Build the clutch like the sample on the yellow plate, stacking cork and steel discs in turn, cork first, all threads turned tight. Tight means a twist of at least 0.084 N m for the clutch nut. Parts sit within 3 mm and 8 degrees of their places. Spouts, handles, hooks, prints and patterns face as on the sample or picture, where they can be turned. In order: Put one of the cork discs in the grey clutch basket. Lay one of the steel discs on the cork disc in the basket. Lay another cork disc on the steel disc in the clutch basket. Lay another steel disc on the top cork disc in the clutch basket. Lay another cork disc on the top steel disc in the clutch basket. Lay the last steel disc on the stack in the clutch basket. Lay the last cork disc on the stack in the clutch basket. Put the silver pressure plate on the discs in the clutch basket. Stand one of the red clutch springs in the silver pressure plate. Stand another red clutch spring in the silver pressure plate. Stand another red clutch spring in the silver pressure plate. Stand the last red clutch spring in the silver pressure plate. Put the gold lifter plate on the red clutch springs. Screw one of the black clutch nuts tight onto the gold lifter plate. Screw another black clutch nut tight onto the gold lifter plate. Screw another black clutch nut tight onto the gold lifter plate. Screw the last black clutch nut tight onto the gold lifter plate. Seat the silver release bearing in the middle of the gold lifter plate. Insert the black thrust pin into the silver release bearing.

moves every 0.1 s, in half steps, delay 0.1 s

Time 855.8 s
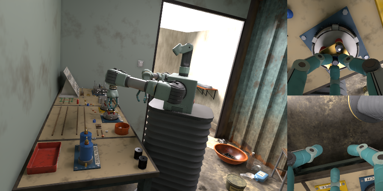C513 R509602631500600500456500410050t500467647i528516647m472516647e563551676 L449609577500600500467500595016t500517647i513492646m487491646e460538508

L505480496t500510500i510494500m490495500
L505474496t500517500i516491500m484492500
L500460496t500522499i519489500m480489500
L494446494
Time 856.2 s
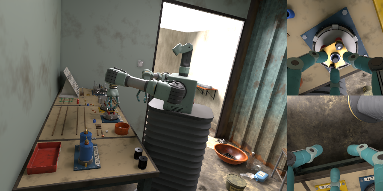C513 R510602631499600500456500410050t500467647i528516647m472516647e563551676 L449607577500600500467500595044t500531647i526485646m475485646e460536508

L480434491t500508500
L463430484
L443430474
L428436468
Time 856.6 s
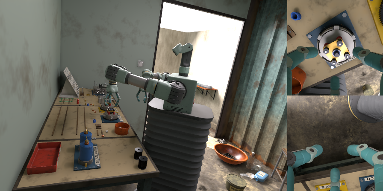C513 R510602631500600500456500410050t500467647i528516647m472516647e563551676 L445597576500600500467499595069t500543647i537479646m463479646e460530507

L424444468
L429452471
L447462476
L464474482
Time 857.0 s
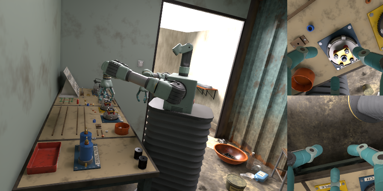C513 R510602631500600500456500410050t500467647i528516647m472516647e563551676 L434589572500600501467500594069t500543647i537479646m463478646e461525506

L481484489
hold
hold
hold
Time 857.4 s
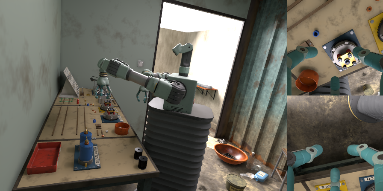C513 R510602631500600500456500410050t500467647i528516647m472516647e563551676 L430587570500600500467500595069t500543647i537479646m463478646e461525506

hold
hold
hold
hold
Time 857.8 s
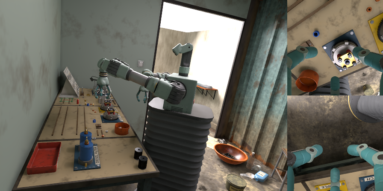C513 R510602631500600500456500410050t500467647i528516647m472516647e563551676 L430587570500600500467500595069t500543647i537479646m463478646e461525506

hold
hold
hold
hold
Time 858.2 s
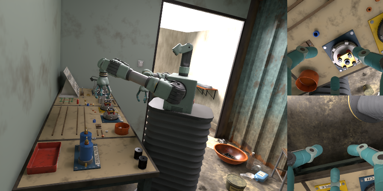C513 R510602631500600500456500410050t500467647i528516647m472516647e563551676 L430587570500600500467500595069t500543647i537479646m463478646e461525506

done
